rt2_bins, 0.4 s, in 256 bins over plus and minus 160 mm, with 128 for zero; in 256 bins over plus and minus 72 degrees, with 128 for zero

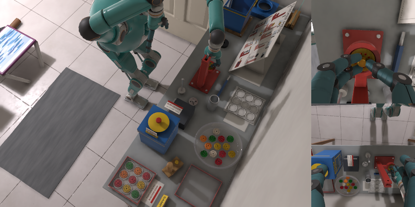R 336 -283 448, 0 0 -100, 0 100 0, 126, tips 0 -75 146, 12 74 147, -12 74 147. L 550 -81 111, 0 1 -100, 100 -7 0, 5, tips 0 13 145, 12 -11 146, -12 -8 146. Base. Camera 730 -982 1440, -22 38 -90, 88 47 -2

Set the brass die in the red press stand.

0 128 128 128 128 128 128 0 128 128 128 128 128 128 128 128 128 128 128 124 128 128 128 255 128 128 128 128 128 128 128 128 128 128 128 128
